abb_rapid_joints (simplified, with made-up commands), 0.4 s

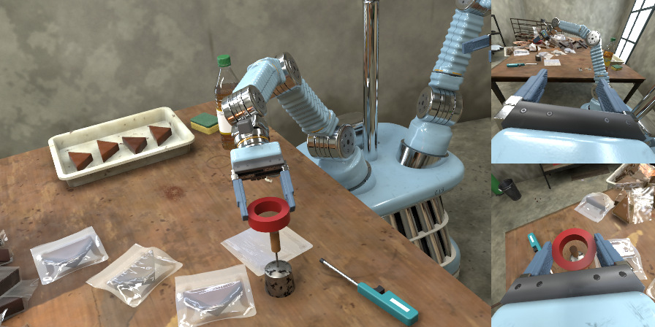R joints 60 13 29 63 2 44 149, 551 -637 184, 79 -21 -58, -26 -97 -1, 77. L joints -23 -11 -17 112 62 86 77, 326 78 259, -13 -99 -9, -99 13 -9, 94. Torso joints 187. Camera 1323 -956 759, -81 30 -49, 40 91 -11
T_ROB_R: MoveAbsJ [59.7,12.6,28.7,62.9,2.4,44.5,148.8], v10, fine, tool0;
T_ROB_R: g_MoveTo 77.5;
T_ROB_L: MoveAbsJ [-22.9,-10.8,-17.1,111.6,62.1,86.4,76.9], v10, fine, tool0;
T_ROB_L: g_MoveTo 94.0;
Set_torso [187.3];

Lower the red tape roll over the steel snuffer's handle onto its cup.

T_ROB_R: MoveAbsJ [57.0,14.3,28.0,61.1,-0.2,44.2,151.1], v40, fine, tool0;
T_ROB_R: g_MoveTo 68.0;
